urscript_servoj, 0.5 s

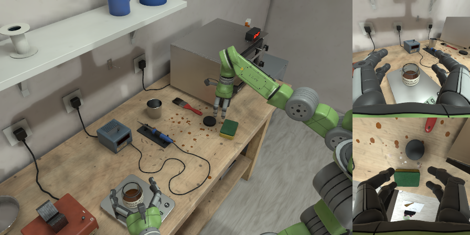R joints -4 15 84 14 120 148 -164, 579 -161 107, 0 0 -100, 31 -95 0, 69, tips 18 -42 146, 18 43 146, -18 43 147, -18 -43 146. L joints 52 -7 48 71 113 -102 55, 556 399 161, 86 -50 -10, -50 -87 0, 100, tips 19 58 146, 18 -58 146, -18 -57 147, -18 58 147. Torso joints 650. Camera 183 680 865, 46 -59 -67, -78 -62 1
servoj([-0.0711, 0.2592, 1.4709, 0.2366, 2.0916, 2.5847, -2.8652]) # right
rq_move(115) # right
set_thumb([0.018, -0.042, 0.146]) # right
set_index([0.018, 0.043, 0.146]) # right
set_middle([-0.018, 0.043, 0.147]) # right
set_ring([-0.018, -0.043, 0.146]) # right
servoj([0.9002, -0.1143, 0.8318, 1.2410, 1.9714, -1.7737, 0.9517]) # left
rq_move(53) # left
set_thumb([0.019, 0.058, 0.146]) # left
set_index([0.018, -0.058, 0.146]) # left
set_middle([-0.018, -0.057, 0.147]) # left
set_ring([-0.018, 0.058, 0.147]) # left
set_torso([0.650])

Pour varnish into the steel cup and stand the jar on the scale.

halt
